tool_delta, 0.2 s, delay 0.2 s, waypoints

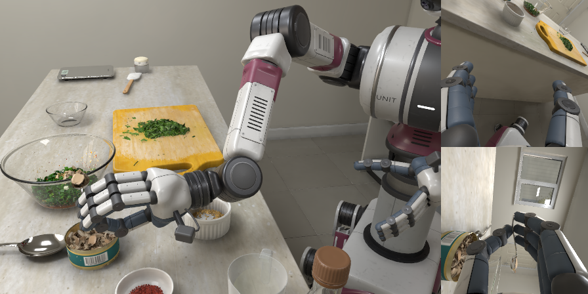R -181 345 458, -92 4 -40, 5 -98 -21, 0, tips 0 -11 144, 23 7 147, 0 6 147, -23 6 147. L 310 423 640, -88 45 13, -9 -43 90, 126, tips 0 76 145, 23 -74 147, 0 -74 147, -23 -74 147. Camera 473, 1 45 89, 100 -2 0

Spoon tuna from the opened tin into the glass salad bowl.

R446520510501501501500t500505498i500495497m500498499r500496498 L500500500500500500500
